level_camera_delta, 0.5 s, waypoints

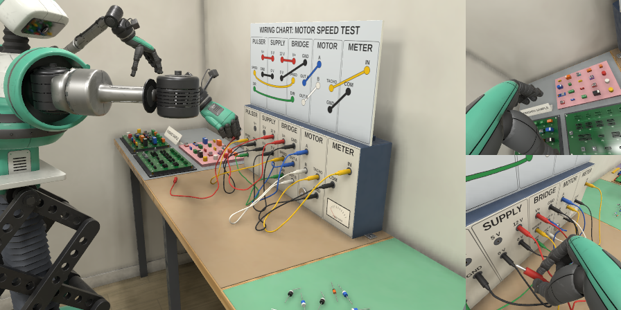R 0 334 1225, 30 86 41, 74 6 -67, 1, tips 16 35 124, 17 57 126, 7 45 63, -10 43 56, -22 41 51. L -321 157 1490, 0 100 0, -70 0 -71, 96, tips 15 12 123, 21 -106 124, 4 -106 125, -13 -107 122, -28 -104 102. Base. Camera 510, 0 31 95, 100 1 0

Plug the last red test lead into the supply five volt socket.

R524507499503518497499t502511496i501489496m500500500r500500500l500500500 B500500500
